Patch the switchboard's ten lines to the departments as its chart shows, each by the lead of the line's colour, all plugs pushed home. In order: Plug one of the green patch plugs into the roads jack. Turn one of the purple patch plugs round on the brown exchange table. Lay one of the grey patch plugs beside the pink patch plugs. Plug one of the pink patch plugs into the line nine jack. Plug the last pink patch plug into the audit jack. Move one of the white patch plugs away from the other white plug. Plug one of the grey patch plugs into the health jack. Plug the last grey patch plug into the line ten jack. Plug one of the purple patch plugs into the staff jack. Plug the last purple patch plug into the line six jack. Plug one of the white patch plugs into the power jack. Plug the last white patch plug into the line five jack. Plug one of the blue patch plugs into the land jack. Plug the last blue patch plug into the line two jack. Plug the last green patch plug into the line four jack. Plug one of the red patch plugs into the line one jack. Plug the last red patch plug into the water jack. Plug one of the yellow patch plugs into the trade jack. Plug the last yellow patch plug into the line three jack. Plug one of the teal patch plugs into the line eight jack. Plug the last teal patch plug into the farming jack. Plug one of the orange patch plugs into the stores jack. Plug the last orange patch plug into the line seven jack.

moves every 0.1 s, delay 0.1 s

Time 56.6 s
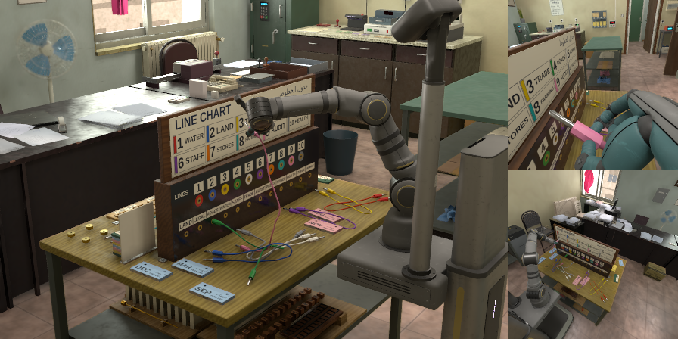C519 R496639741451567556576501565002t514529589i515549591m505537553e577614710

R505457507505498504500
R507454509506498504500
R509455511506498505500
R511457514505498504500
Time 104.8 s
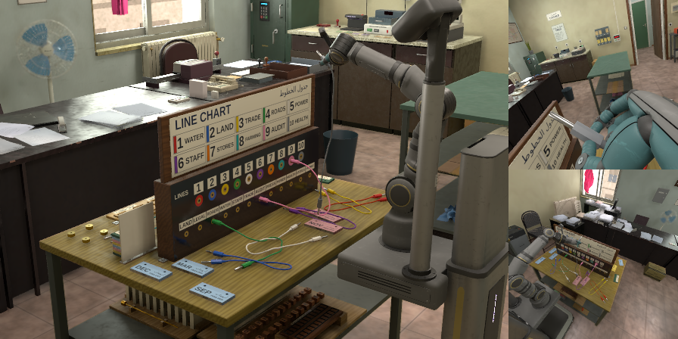C519 R551598791442550564574500567002t514529589i515549591m506538553e617609699

hold
hold
R500500501
hold
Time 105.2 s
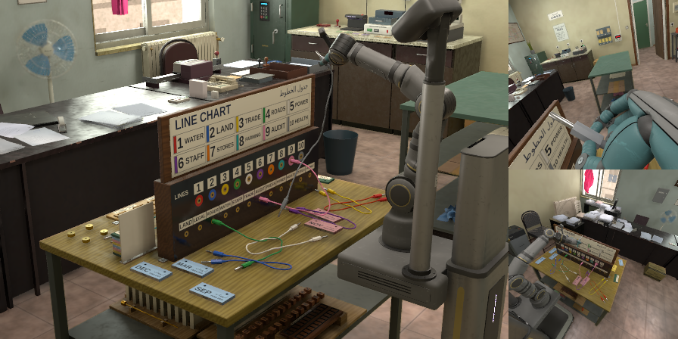C519 R551599791442550564574500568002t514529589i515549591m506538553e617609699

hold
hold
hold
Rt505524484i506475478 B500496500
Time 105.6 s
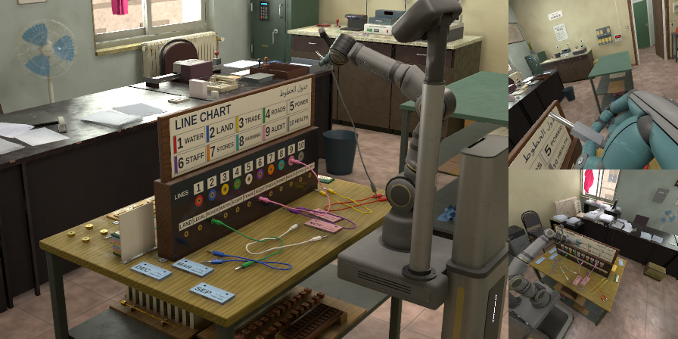C519 R551599791442550564574500568002t514529589i515549591m506538553e617609699

B500485500
B501469500
B501454500
B501445500
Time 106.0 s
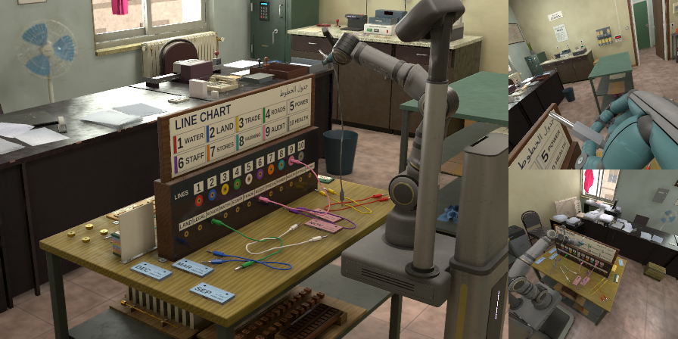C519 R557598800442550564574500567002t514529589i516549591m506538553e623609708

B501443500
B501448500
B501458500
B501473500
